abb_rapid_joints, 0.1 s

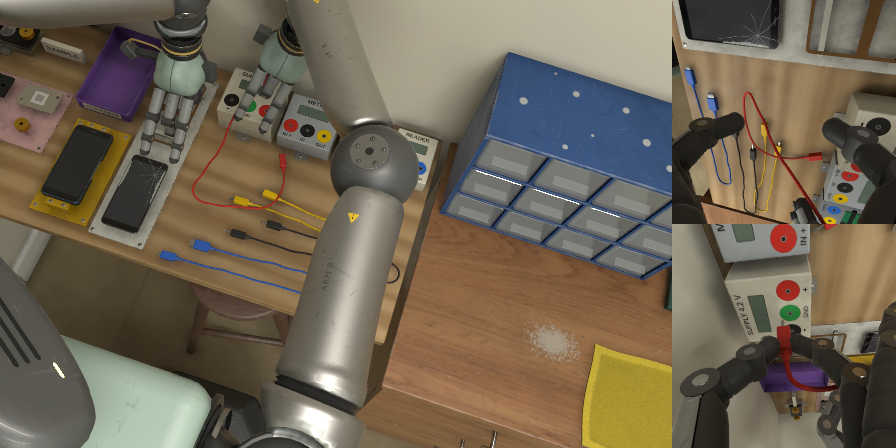R joints 96 3 -104 45 -72 25 -43, 689 -2 155, 2 29 -96, -100 3 -2, 5, tips 0 -12 143, 23 84 143, 0 11 146, -23 84 143. L joints 111 9 -128 72 -69 40 -30, 580 109 149, -21 1 -98, 98 0 -21, 60, tips 0 39 137, 23 -102 129, 0 -38 138, -23 -96 135. Torso joints 743. Base. Camera 76 -232 1126, 38 4 -92, 31 -95 9
T_ROB_R: MoveAbsJ [96.5,3.3,-103.7,44.6,-71.6,25.3,-42.8], vmax, fine, tool0;
T_ROB_R: g_MoveTo 4.9;
T_ROB_R: Set_thumb [0.0,-11.6,142.6];
T_ROB_R: Set_index [23.0,83.6,143.3];
T_ROB_R: Set_middle [0.0,11.0,146.0];
T_ROB_R: Set_ring [-23.0,83.6,143.3];
T_ROB_L: MoveAbsJ [111.0,8.7,-128.3,72.4,-69.5,40.4,-30.4], vmax, fine, tool0;
T_ROB_L: g_MoveTo 59.7;
T_ROB_L: Set_thumb [0.0,39.4,137.2];
T_ROB_L: Set_index [23.0,-102.3,129.3];
T_ROB_L: Set_middle [0.0,-38.0,138.4];
T_ROB_L: Set_ring [-23.0,-95.6,135.1];
Set_torso [742.9];
Set_base [0.0,0.0,0.0];

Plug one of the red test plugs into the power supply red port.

T_ROB_R: MoveAbsJ [94.5,2.9,-102.3,44.2,-71.6,21.3,-35.3], vmax, fine, tool0;
T_ROB_R: g_MoveTo 0.0;
T_ROB_R: Set_thumb [0.0,13.7,128.1];
T_ROB_R: Set_index [23.0,88.5,139.8];
T_ROB_R: Set_middle [0.0,-29.5,117.5];
T_ROB_R: Set_ring [-23.0,88.5,139.8];
T_ROB_L: MoveAbsJ [111.0,8.7,-128.3,72.5,-69.4,40.3,-30.4], vmax, fine, tool0;
T_ROB_L: g_MoveTo 59.9;
T_ROB_L: Set_thumb [0.0,39.9,137.9];
T_ROB_L: Set_index [23.0,-102.0,129.6];
T_ROB_L: Set_middle [0.0,-37.9,138.4];
T_ROB_L: Set_ring [-23.0,-99.6,131.5];
Set_base [0.0,-0.1,0.0];
